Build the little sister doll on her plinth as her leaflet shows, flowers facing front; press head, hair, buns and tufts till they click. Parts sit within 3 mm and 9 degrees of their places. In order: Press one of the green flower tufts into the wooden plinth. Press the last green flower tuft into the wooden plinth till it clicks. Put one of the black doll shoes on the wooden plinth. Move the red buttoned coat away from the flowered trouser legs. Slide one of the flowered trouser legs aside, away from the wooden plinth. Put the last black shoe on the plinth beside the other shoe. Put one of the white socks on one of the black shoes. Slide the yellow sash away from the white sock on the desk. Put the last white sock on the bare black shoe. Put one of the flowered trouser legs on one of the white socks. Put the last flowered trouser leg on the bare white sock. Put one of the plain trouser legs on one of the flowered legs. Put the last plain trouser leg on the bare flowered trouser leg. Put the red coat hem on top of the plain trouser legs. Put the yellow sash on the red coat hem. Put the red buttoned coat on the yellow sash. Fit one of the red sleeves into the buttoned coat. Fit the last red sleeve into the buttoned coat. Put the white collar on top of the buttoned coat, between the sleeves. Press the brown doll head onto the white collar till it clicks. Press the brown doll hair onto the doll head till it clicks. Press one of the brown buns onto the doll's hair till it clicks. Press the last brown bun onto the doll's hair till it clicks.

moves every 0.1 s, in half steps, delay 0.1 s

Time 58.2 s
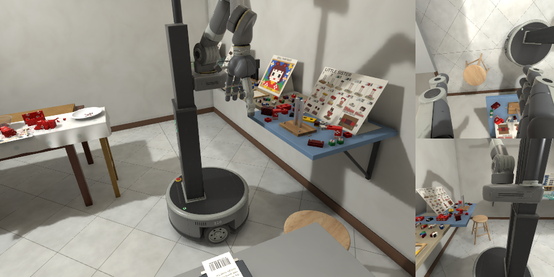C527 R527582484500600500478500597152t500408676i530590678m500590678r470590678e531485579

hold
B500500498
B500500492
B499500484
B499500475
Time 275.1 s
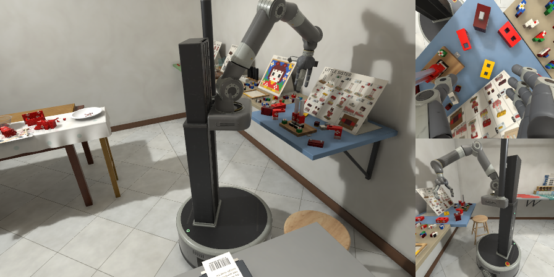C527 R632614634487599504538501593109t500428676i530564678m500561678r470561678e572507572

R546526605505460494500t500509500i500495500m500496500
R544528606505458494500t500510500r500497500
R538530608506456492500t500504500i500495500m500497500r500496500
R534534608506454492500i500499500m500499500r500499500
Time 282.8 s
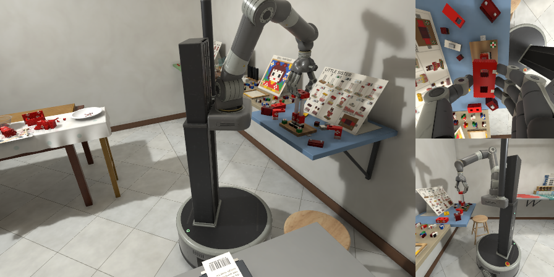C527 R616607583500600500403500477042t500465676i530530678m500531678r470531678e548504520

hold
hold
R500500500498492499500e505508489
R498500499499480497500e514520471
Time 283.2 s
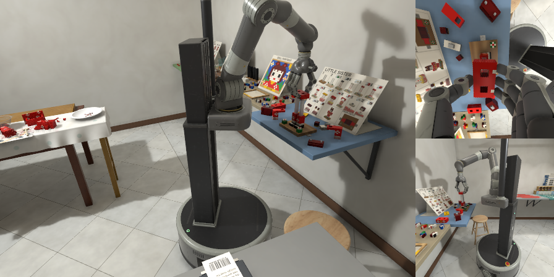C527 R616607583500600500403500477042t500465676i530530678m500531678r470531678e548504520

R498502499499480497500e514520471
R500502500499488497500
R499502502
R500502500
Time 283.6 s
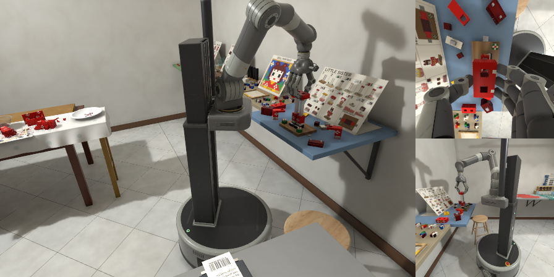C527 R616608583502600500406502466042t500465676i530530678m500531678r470531678e551507515

R501502498
R500504500
R500508500
R500514500
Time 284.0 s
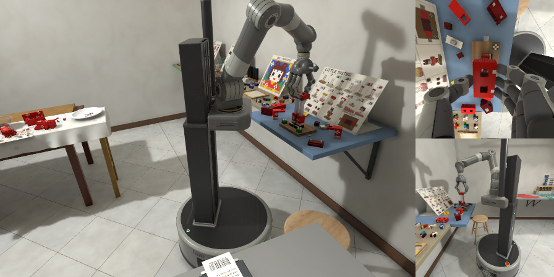C527 R616608583502600499406502465042t500465676i530530678m500531678r470531678e551507515

R500520500
R500522500
R500532500
R501548498
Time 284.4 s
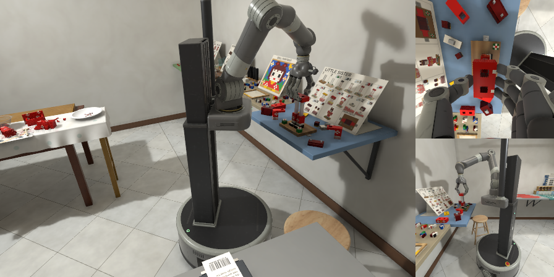C527 R616612583502600499406502465042t500465676i530530678m500531678r470531678e553508515

R501556498
R501558498
R501552498
R501542498
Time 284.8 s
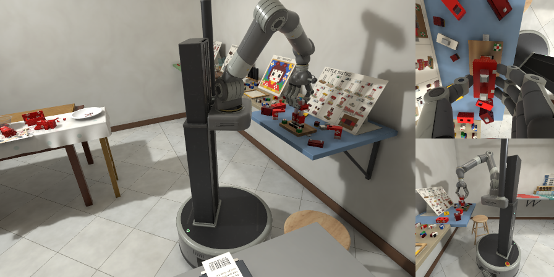C527 R616624583502600499406501465042t500465676i530530678m500531678r470531678e559511515

R501530498
R501518498
R501510498
hold
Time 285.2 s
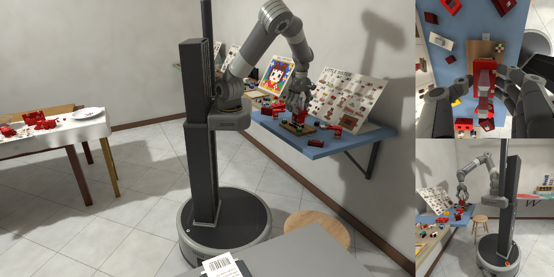C527 R616631583502600500406502465042t500465676i530530678m500531678r470531678e563512516

R501500498500500500500
hold
Rt500514496i500492498
Rt500507499i500496499m500496499r500495499
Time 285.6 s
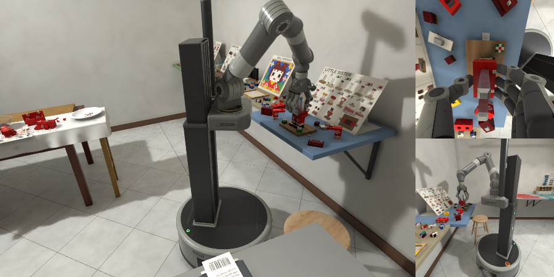C527 R616632583502600500406501465042t500465676i530530678m500531678r470531678e563513516

Rt500499500i500501500m500501500r500501500
Rt500498500i500502500m500502500r500502500
Rt500498500i500503500m500503500r500503500
Rt500497500i500504500m500504500r500504500
R500500500t500492500i500509500m500509500r500509500
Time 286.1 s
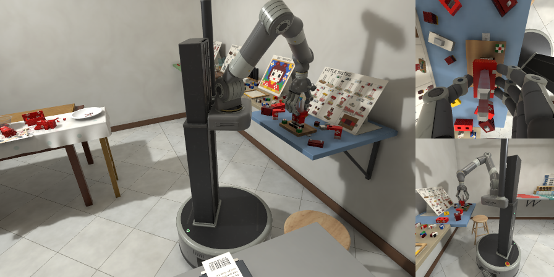C527 R616632583502600500406502465047t500463676i530533678m500533678r470533678e563513516

Rt500484500i500517500m500516500r500516500
Rt500477500i500523500m500522500r500522500
Ri500519500m500518500r500518500
Rm500511500
